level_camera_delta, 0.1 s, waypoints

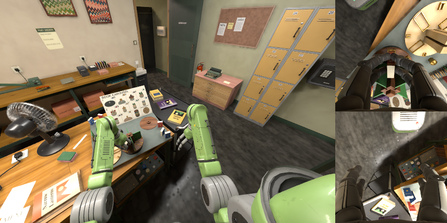R 137 593 396, 0 100 0, -97 0 -24, 126, tips 18 -74 147, 18 74 147, -18 74 147, -18 -74 147. L -282 647 416, 6 98 18, -97 2 25, 0, tips 19 5 146, 18 -8 146, -18 -15 146, -18 15 146. Base. Head -14 40. Camera 803, 0 64 76, 100 0 0

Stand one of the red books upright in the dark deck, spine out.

R501500501 L500505500501499501500t500497498i500505498m500506498r500495498 B500500500
